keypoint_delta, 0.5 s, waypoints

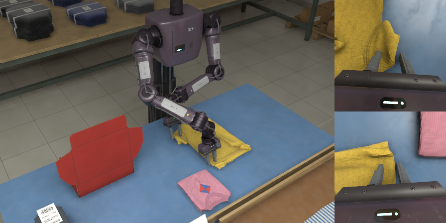R 218 1335 1360, 16 98 -14, -83 6 -56, 32. L 39 1331 1562, 16 92 -35, -83 -7 -56, 44. Base. Camera 1350, -1 60 80, 100 1 0

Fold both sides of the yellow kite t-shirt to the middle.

R503501502492501494507500504 L504501502510500508488499493
